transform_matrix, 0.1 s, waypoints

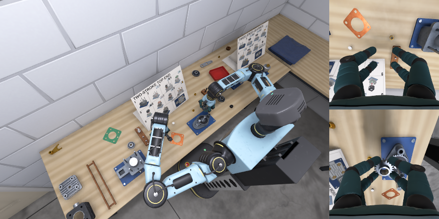R 353 -84 118, 0 0 -100, -100 -1 0, 14, tips 20 -14 128, 19 16 129, -19 20 130, -19 -20 130. L 362 308 181, 0 0 -100, -6 100 0, 31, tips 18 24 131, 19 -23 131, -19 -24 131, -19 24 131. Base. Camera 131 493 1068, 35 -31 -88, -60 -80 4
right matrix: 0.006 -1.000 -0.002 0.353 -1.000 -0.006 0.001 -0.084 -0.001 0.002 -1.000 0.118; gripper: 0.014; thumb: 0.020 -0.014 0.128; index: 0.019 0.016 0.129; middle: -0.019 0.020 0.130; ring: -0.019 -0.020 0.130
left matrix: -0.998 -0.055 0.002 0.362 -0.055 0.998 0.005 0.308 -0.002 0.005 -1.000 0.181; gripper: 0.031; thumb: 0.018 0.024 0.131; index: 0.019 -0.023 0.131; middle: -0.019 -0.024 0.131; ring: -0.019 0.024 0.131
base: 0.000 0.000 0.000

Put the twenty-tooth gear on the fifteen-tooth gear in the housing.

right matrix: 0.000 -1.000 0.004 0.309 -1.000 0.000 0.004 -0.006 -0.004 -0.004 -1.000 0.134; gripper: 0.000; thumb: 0.019 0.002 0.120; index: 0.019 -0.012 0.114; middle: -0.019 -0.011 0.114; ring: -0.019 0.011 0.114
left matrix: -0.998 -0.055 0.003 0.361 -0.055 0.998 0.003 0.309 -0.003 0.003 -1.000 0.182; gripper: 0.032; index: 0.019 -0.024 0.131
